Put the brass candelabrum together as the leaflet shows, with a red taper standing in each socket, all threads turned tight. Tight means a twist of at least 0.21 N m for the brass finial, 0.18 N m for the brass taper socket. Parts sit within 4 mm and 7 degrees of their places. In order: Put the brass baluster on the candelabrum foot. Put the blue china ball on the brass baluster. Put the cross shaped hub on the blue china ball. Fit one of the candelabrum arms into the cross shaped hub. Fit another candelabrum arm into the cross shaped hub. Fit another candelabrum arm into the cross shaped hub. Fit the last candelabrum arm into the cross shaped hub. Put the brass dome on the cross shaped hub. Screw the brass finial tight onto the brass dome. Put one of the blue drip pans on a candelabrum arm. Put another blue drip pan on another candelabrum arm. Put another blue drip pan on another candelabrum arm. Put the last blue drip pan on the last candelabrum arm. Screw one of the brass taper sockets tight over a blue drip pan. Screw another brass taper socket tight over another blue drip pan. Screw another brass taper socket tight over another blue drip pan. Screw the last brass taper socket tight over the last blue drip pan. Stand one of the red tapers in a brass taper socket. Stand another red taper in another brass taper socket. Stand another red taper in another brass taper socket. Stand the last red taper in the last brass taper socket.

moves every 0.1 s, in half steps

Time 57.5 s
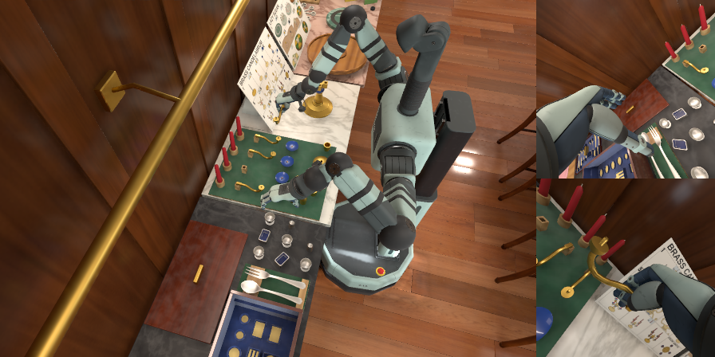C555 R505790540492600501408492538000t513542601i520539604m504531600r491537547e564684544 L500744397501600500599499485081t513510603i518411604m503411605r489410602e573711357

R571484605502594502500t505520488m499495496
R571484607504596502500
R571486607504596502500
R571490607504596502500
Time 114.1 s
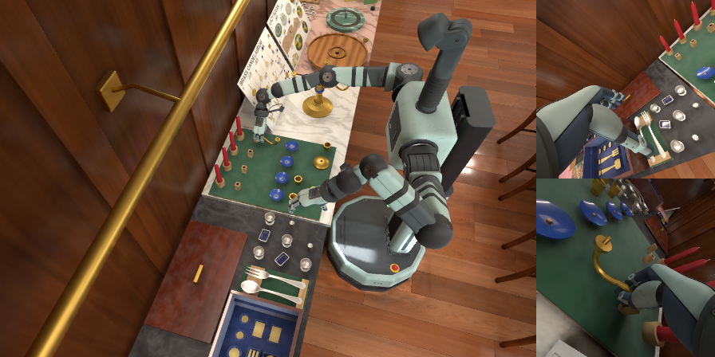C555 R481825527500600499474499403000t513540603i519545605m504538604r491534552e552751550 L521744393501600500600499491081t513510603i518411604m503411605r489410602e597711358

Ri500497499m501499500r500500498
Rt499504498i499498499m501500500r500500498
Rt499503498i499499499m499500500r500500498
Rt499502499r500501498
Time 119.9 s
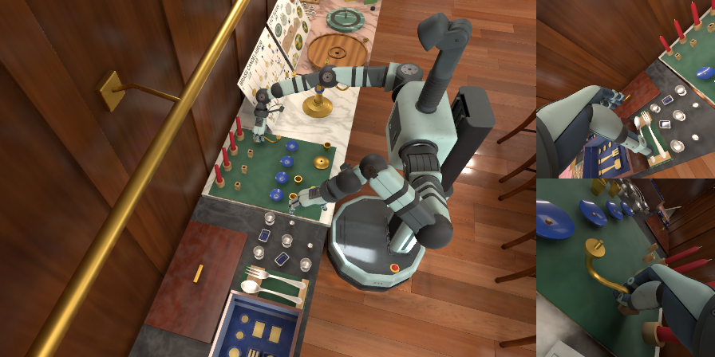C555 R480825527501600500474500403000t512538603i520540605m504539602r491534553e552751550 L521744393501600500600499491081t513510603i518411604m503411605r489410602e597711358

Rt505531481r500500498
Rt505530482r500500498
Rr500500498
R504498500m499490494r500500498
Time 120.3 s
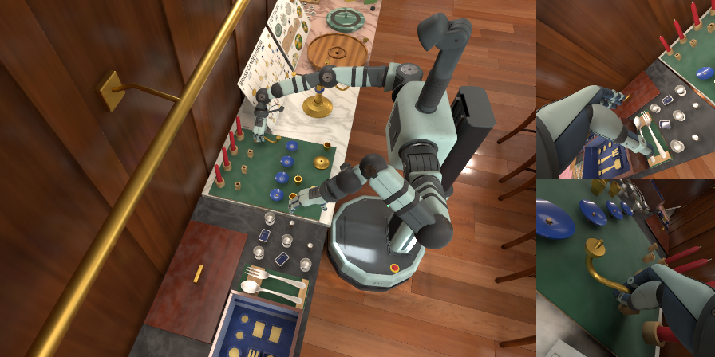C555 R480826527501600500474500403000t513538603i520540605m505539602r491535550e552751550 L521744393501600500600499491081t513510603i518411604m503411605r489410602e597711358

Ri494485492r500501498
R504490500r500501498
R504478500r500501498
R506460500500500502500r500501498
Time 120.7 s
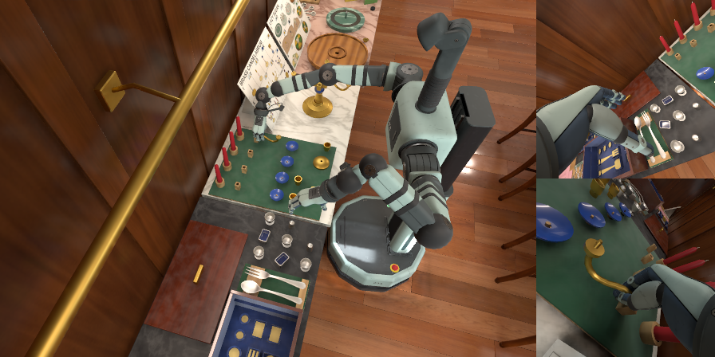C555 R480823527501600500474500403000t513538603i520540605m505539602r491536548e552749550 L521745393501600500600499491081t513510603i518411604m503411605r489410602e597712358

R508446500
R522446502
R546458502
R560470502t505530482e526434550
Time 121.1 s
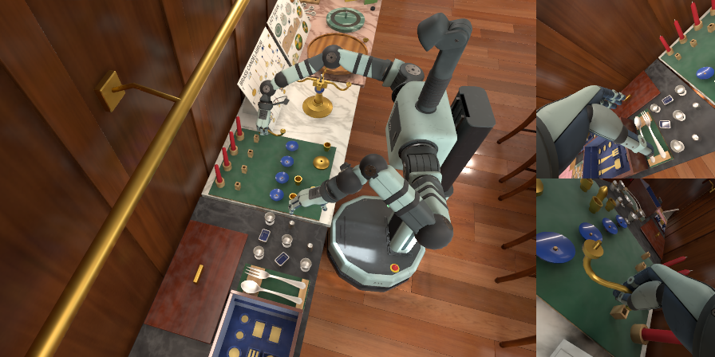C555 R487813527500600500474500403000t513539603i520540605m505539602r491537547e554733558 L521745393501600500600499492081t513510603i518411604m503411605r489410602e597712358

R556484502
R540494502
R518498502
R506498500
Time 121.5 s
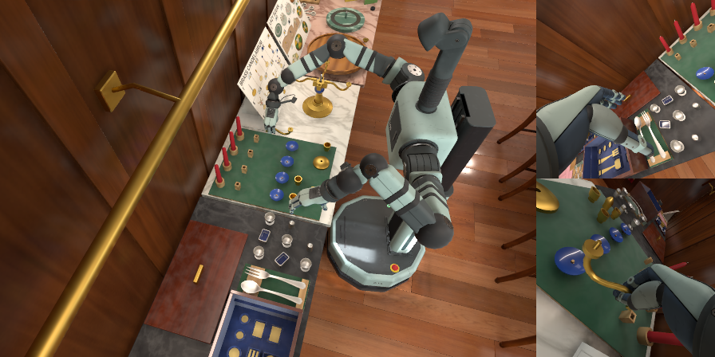C555 R493812527500600500474500403000t513539603i520540605m505539602r491537547e558726564 L522744393501600500600499491081t513510603i518411604m503411605r489410602e597711358

hold
hold
hold
B500502496
Ri494484492 B501510482
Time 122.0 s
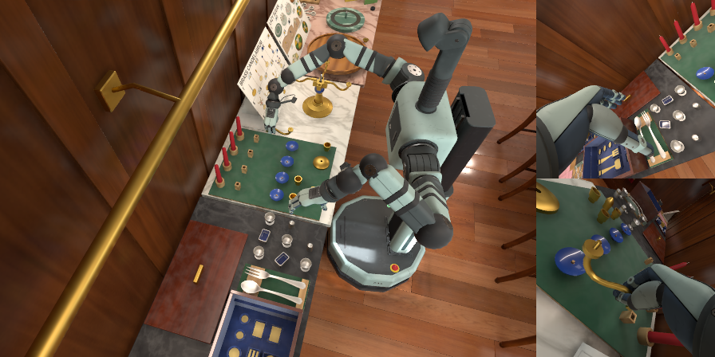C555 R494812528500600500474500404000t513539603i520540605m505539602r491537547e558726565 L521744394501600500600499491081t513510603i518411604m503411605r489410602e596712358

B503520465
B504527452
Ri494483491 B504529450
B503525457
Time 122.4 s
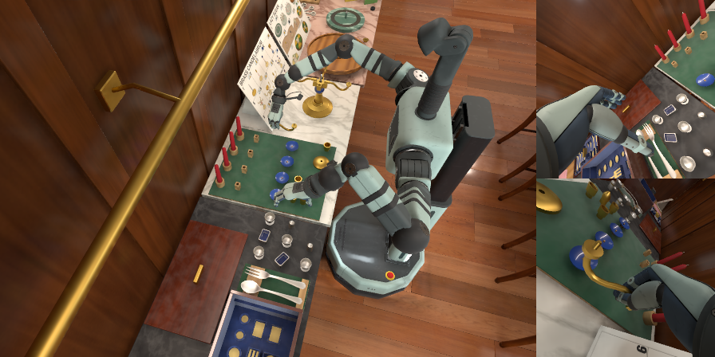C555 R499812535500600500462500408000t513539603i520540605m505539602r491537547e568727563 L509745399501600499598499478081t513510603i518411604m503411605r489410602e579711354

B502515474
hold
hold
hold
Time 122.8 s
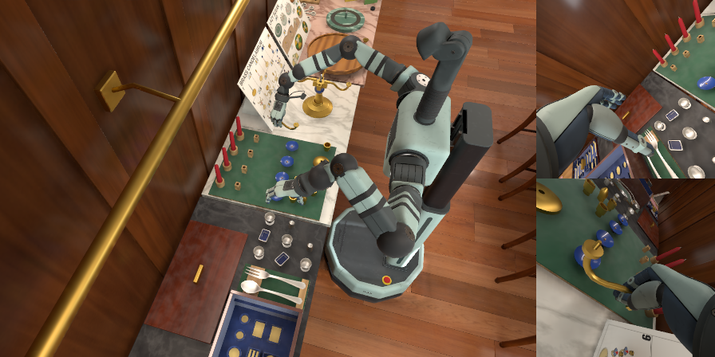C555 R501812538500600500457500410000t513539603i520540605m505539602r491537547e571726563 L505744401501600499597499474081t513510603i518411604m503411605r489410602e573711353

hold
hold
hold
hold
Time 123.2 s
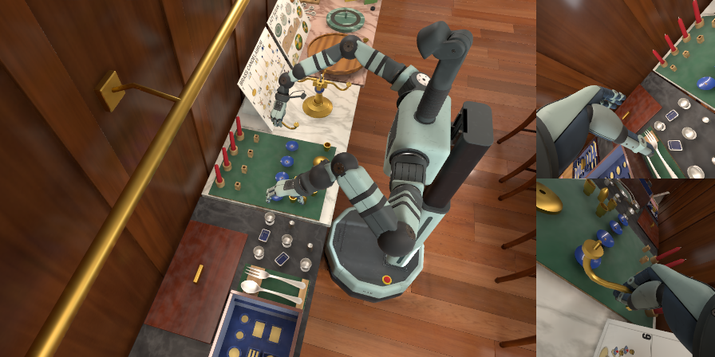C555 R500812537500600500457500409000t513539603i520540605m505539602r491537547e571726563 L505745401501600500597499474081t513510603i518411604m503411605r489410602e573712353

hold
hold
hold
hold
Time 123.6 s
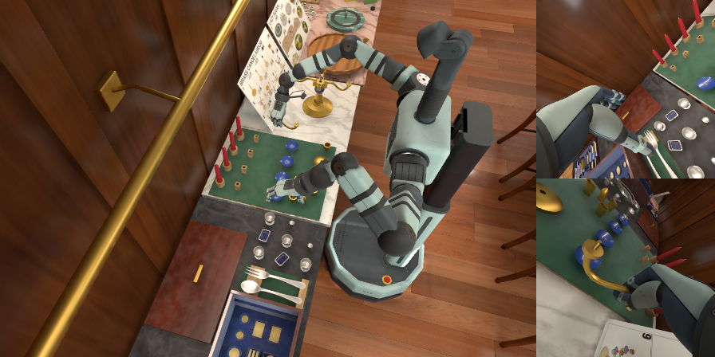C555 R501812538500600500457500409000t513539603i520540605m505539602r491537547e571726563 L505744401501600499597499474081t513510603i518411604m503411605r489410602e573712353

hold
hold
hold
R508470504500506500500
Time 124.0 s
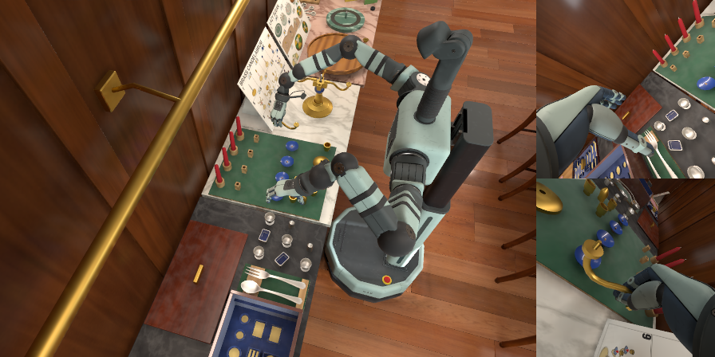C555 R501811538500600500457500410000t513539603i520540605m505539602r491537547e571726563 L505744401501600499597499474081t513510603i518411604m503411605r489410602e573712353

R518438514498516500500
R540418534496538502500
R568416553494560502500
R587426567492578504500t506529482
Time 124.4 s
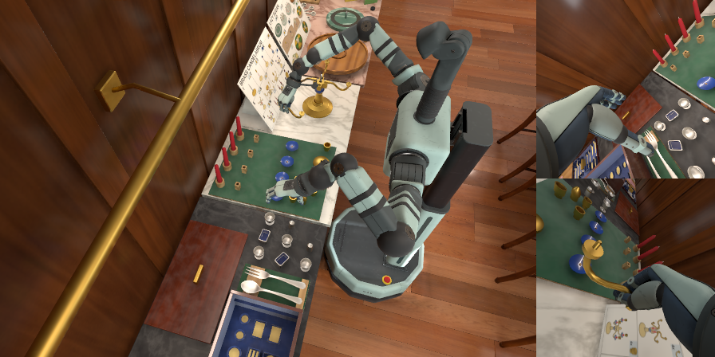C555 R511794547498600498429497430000t513539603i520540605m505539602r491537547e586713572 L505745401501600500597499474081t513510603i518411604m503411605r489410602e573712353

R595442573492588506500
R601460575494594508500e654500559
R601470575496596508500
R597480571496592508500
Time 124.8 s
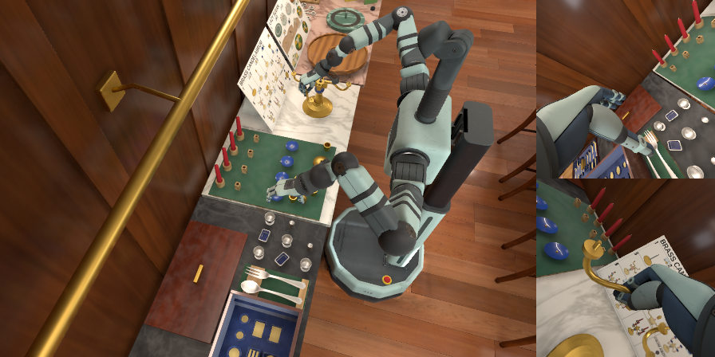C555 R532786564489599498401489495000t513539603i520540605m505539602r491537547e620712586 L505744401501600499597499474081t513510603i518411604m503411605r489410602e573711353

R588490565498584508500e596552521
R566500549500564506500e560556516
R544506534502542502500e526544510
R522506518502520500500
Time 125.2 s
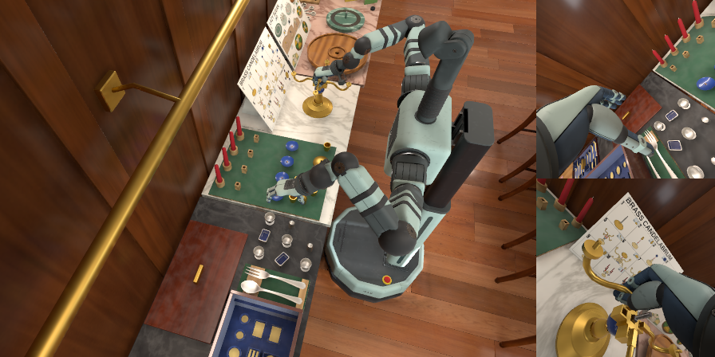C555 R544786574484599503408484536000t513539603i520540605m505539602r491537547e635724590 L505744401501600499597499474081t513510603i518411604m503411605r489410602e573711353

hold
hold
hold
R504502504498502494500
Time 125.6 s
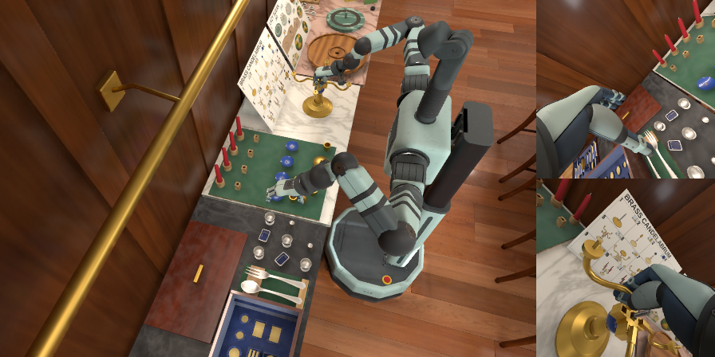C555 R544786574485599503408485537000t513539603i520540605m505539602r491537547e636725590 L505744401501600499597499474081t513510603i518411604m503411605r489410602e573711353

R502508506494504490500e482482498
R500512504494502492500e486494500
R502514502496500494500e488500500
R502518502e494506502
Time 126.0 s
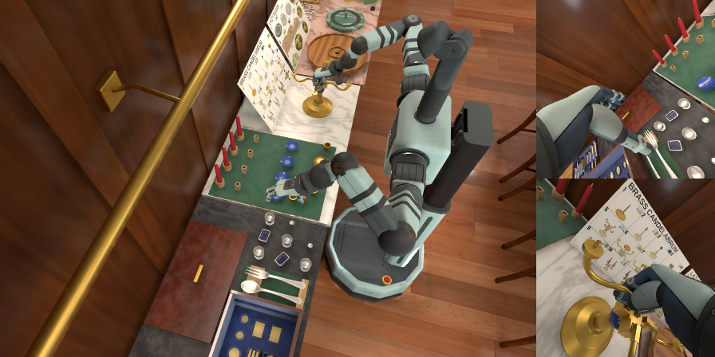C555 R544789575491600500408491538000t513539603i520540605m505539602r491537547e633723590 L505744401501600499597499474081t513510603i518411604m503411605r489410602e573711353

R504524500
R504526500
R502520502
R502510502
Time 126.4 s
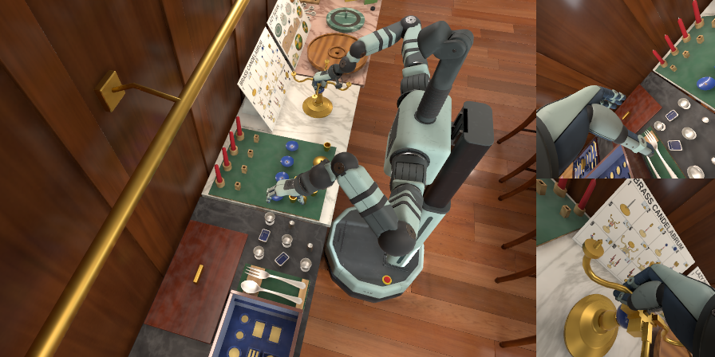C555 R544794575491600500408492538000t513539603i520540605m505539602r491537547e632725590 L505744401501600499597499474081t513510603i518411604m503411605r489410602e573711353

Rt506529483
hold
hold
hold
Rt503516493i497491496m500495497
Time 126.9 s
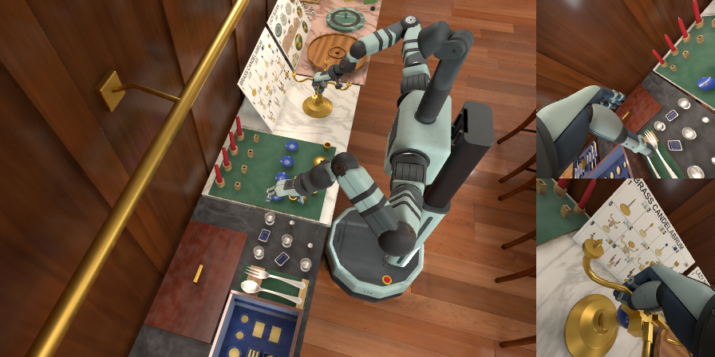C555 R544794575491600500408491538000t513538603i520540605m505539602r491537547e632725590 L505744401501600499597499474081t513510603i518411604m503411605r489410602e573711353

Rt500500499i500499500m500499500
R502498500t500499500i499500500m499501500
Ri499500500m499501500
Rt499500500i499500500m500501500
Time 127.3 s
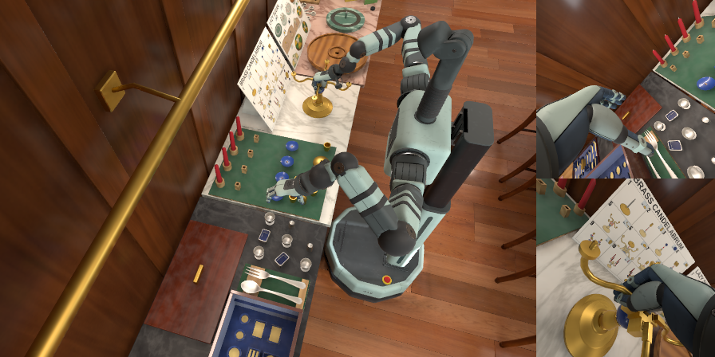C555 R544794575491600500408491538000t513536604i521542606m505540603r491537547e632725590 L505744401501600499597499474081t513510603i518411604m503411605r489410602e573711353

Ri499500500m500502500
Rt499496500i499505500m500505500
Rt499490500i499511499m500511502r500499502
Rt499485500i500514499m500514502r500497506
Rt500486500i500514499m500515502r500498506
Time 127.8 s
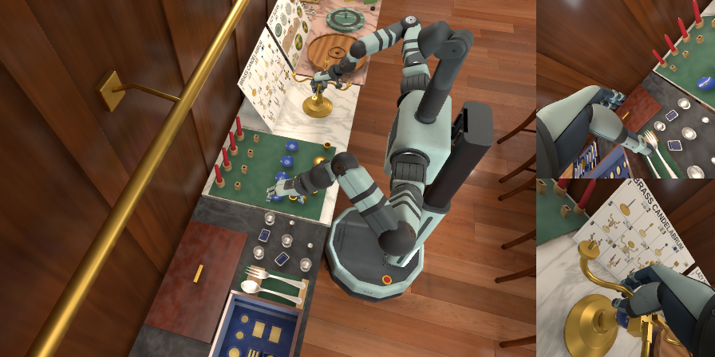C555 R544794575491600500408491538016t512525604i520553605m505552604r491534550e632725590 L505744401501600499597499474081t513510603i518411604m503411605r489410602e573711353

Rt500492500m500509501r500499506
Rr500500505
hold
R502500500r500500503
R504488500
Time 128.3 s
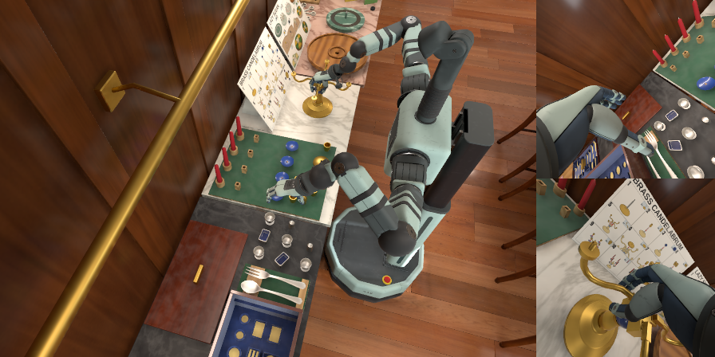C555 R544794575490600500408491538028t512519604i520560606m505559605r491534556e632725590 L505744401501600499597499474081t513510603i518411604m503411605r489410602e573711353

R504474500r500500502
R506464500r501500500e506496498
R508460500r500500499e506506500
R506472500e502504500
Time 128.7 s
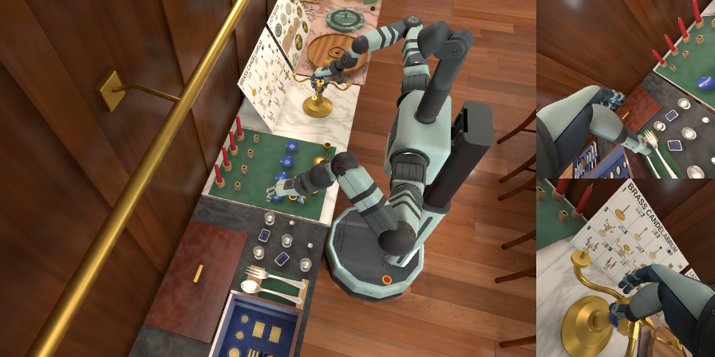C555 R545787575490600500408491538028t512519604i520560606m505559605r492534557e634725590 L505744401501600499597499474081t513510603i518411604m503411605r489410602e573711353

Rr500500499e500500500
hold
hold
hold
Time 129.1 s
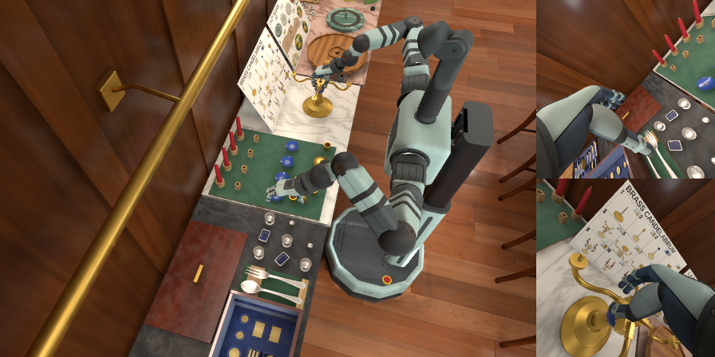C555 R545786575491600500408491538028t512519604i520560606m505559605r492534556e634725590 L505744401501600499597499474081t513510603i518411604m503411605r489410602e573711353

hold
R502498498
hold
R500500498
hold
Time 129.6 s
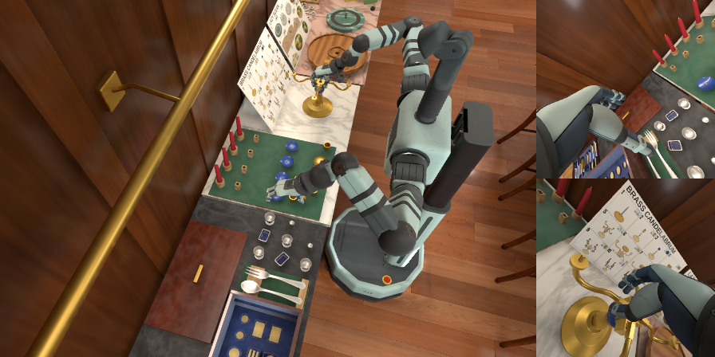C555 R545786575491600500408491538028t512519604i520560606m505559605r492534556e634725590 L505744401501600499597499474081t513510603i518411604m503411605r489410602e573711353

hold
hold
R498476490t500496501i500504500m500505501e486484496
R490458478t500493501i500507500m500508501e474466492
R474462450500498498500t500490500i500510500m500510500e446434482
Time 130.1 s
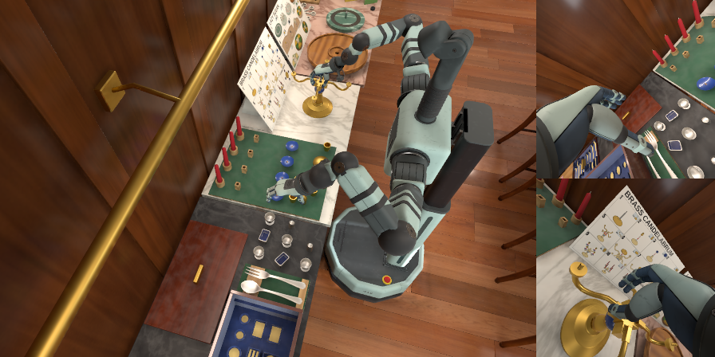C555 R543782573491600500408491538035t512516605i520563606m505563606r492534556e632721590 L505744401501600499597499474081t513510603i518411604m503411605r489410602e573711353

R459478418500498496500t500489500i500511500m500511500e412410467
R457502398502496496500t500488500i500511500m500511500
R463522390500496496500t500488500i500511500m500511500
R475532388500496498500t500488500i500510500m500511500
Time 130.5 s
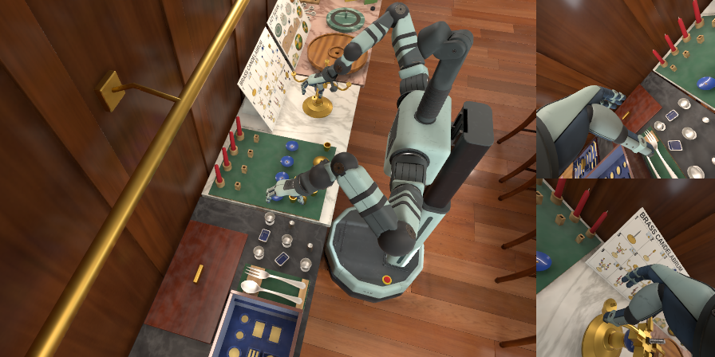C555 R535782552494600500407495535063t512502605i520578606m505577606r492534556e610704579 L504745401501600499597499474081t513510603i518411604m503411605r489410602e573711353

R487540390500496498500t500489499i500508500m500511500
R499548394500496498500i500506499m500508499
R507552396500496498500t501496499i500504499
R515556398500496496500
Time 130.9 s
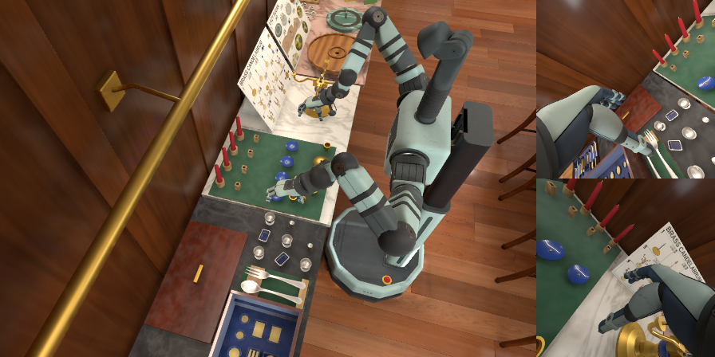C555 R534793528496600500405497532081t512491604i520587605m505588605r492534556e585698560 L505744401501600499597499474081t513510603i518411604m503411605r489410602e573711353

R521560400498496496500
R529562404498496498500
R537564412500496498500
R541564422
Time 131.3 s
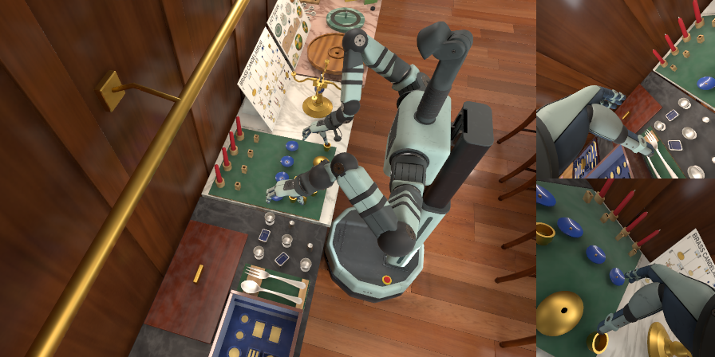C555 R541807507500600499404500529081t513490603i520588605m505589605r492534556e566703534 L505745401501600499597499474081t513510603i518411604m503411605r489410602e573711353

R539560434500498498500e453558398
R530548458
R518536480
R510520494
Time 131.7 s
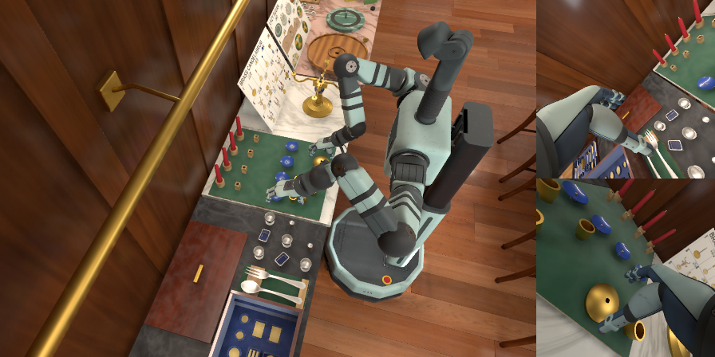C555 R547818496501600499404501529081t513490603i520588605m505589605r492534556e559714517 L505745401501600500597499474081t513510603i518411604m503411605r489410602e573711353

hold
hold
hold
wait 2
R502498504
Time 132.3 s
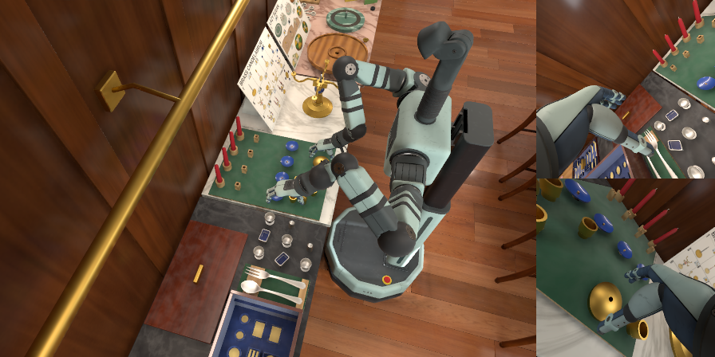C555 R547818496501600499404501529081t513490603i520588605m505589605r492534556e559714516 L505744401501600499597499474081t513510603i518411604m503411605r489410602e573711353

hold
R502500502
hold
hold
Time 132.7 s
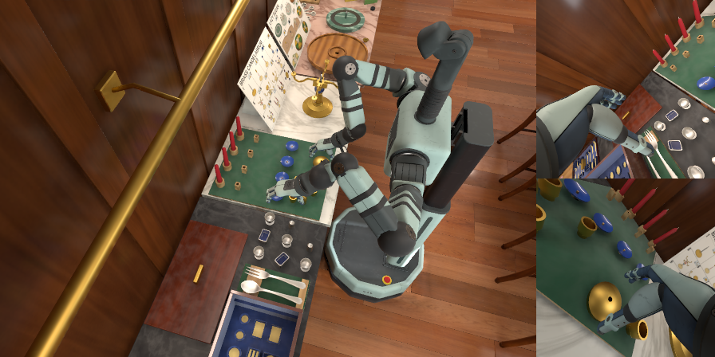C555 R547818496501600499404501529081t513490603i520588605m505589605r492534556e559714517 L505744401501600499597499474081t513510603i518411604m503411605r489410602e573711353

R504520502
R504540502
R504540500
R502530500
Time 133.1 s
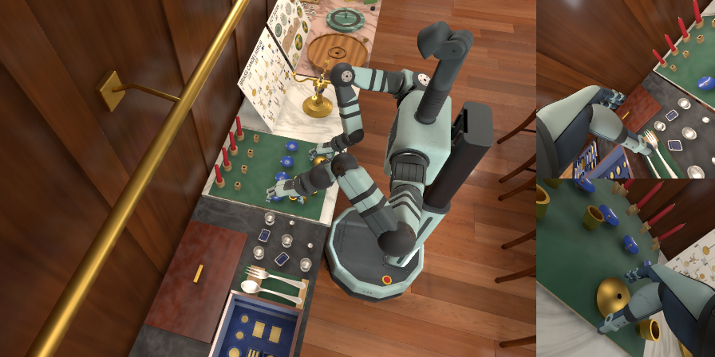C555 R548826496501600499404501529081t513490603i520588605m505589605r492534556e557720515 L505745401501600499597499474081t513510603i518411604m503411605r489410602e573711353

R502516500
hold
hold
R504504502498498500500t500501500i500498500m500497500
R502506502t500504501i500495501m500494500
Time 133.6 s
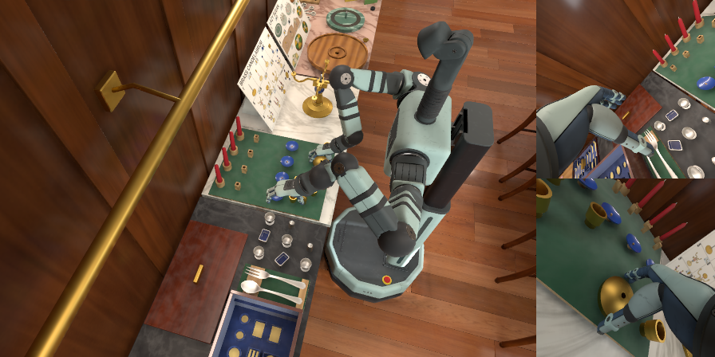C555 R548827496501600499404501528081t513490604i520587605m505588605r492534556e556723515 L505744401501600499597499474081t513510603i518411604m503411605r489410602e573711353

R502504502t500507501i500492500m500491500
R504504502t500508501i500494500m500493501
Ri500495500m500493501
Rt499500500i500495500m500493501
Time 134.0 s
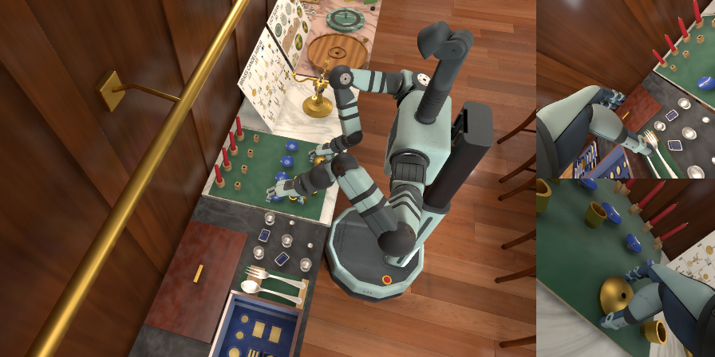C555 R547828496500600499404500528073t513497604i520579605m505586604r492534556e556723515 L505744401501600499597499474081t513510603i518411604m503411605r489410602e573711353

Ri500496500
hold
Ri500500501
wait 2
Ri500502499m500494500
